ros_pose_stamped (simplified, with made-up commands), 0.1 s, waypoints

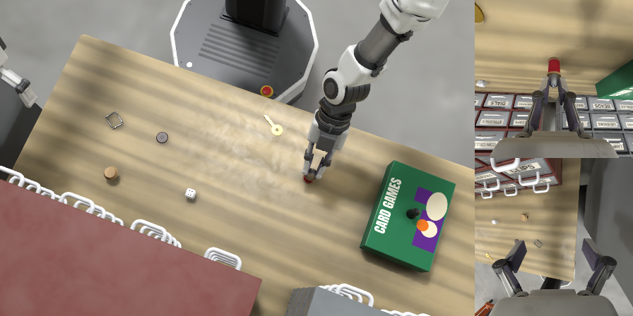R 695 -234 194, 28 27 -92, 3 -96 -27, 96. L 584 364 62, 53 2 -85, -4 100 0, 16. Camera 884 300 1087, -25 -9 -96, -35 94 0
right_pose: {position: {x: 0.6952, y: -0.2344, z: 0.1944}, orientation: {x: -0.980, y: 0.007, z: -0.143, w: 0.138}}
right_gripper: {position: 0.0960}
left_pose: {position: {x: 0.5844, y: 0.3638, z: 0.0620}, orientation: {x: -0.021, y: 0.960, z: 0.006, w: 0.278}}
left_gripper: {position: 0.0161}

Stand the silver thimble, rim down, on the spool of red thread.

right_pose: {position: {x: 0.6956, y: -0.2345, z: 0.1942}, orientation: {x: -0.980, y: 0.007, z: -0.143, w: 0.138}}
left_pose: {position: {x: 0.5843, y: 0.3637, z: 0.0607}, orientation: {x: -0.022, y: 0.960, z: 0.007, w: 0.279}}
left_gripper: {position: 0.0403}
